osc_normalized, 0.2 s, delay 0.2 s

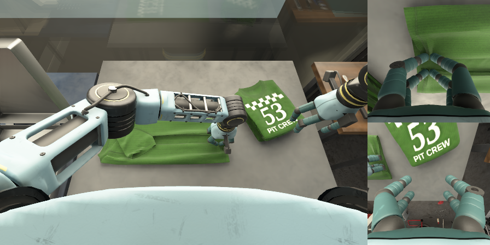R 331 -364 200, 0 1 -100, 0 -100 -1, 64, tips 18 -40 131, 19 39 131, -19 39 131, -19 -40 131. L 353 -136 16, 0 0 -100, 0 100 0, 1, tips 19 10 129, 19 -8 128, -19 -8 129, -19 9 129. Base. Head 0 64. Camera 113 -2 659, 43 0 -90, 0 -100 0

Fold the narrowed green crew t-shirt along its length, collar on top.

[0.000, 0.000, 0.000, 0.000, 0.000, 0.000, -0.14, 0.000, 0.000, 0.000, 0.000, 0.000, 0.000, 0.000, 0.000, 0.000, 0.000, 0.000, 0.000, 0.000, 0.005, -0.004, 0.000, 0.000, 0.000, 1.00, 0.000, -0.060, -0.028, 0.000, 0.094, -0.046, 0.000, 0.091, -0.043, 0.000, -0.093, -0.042, 0.000, 0.000, 0.000, 0.000, 0.000]
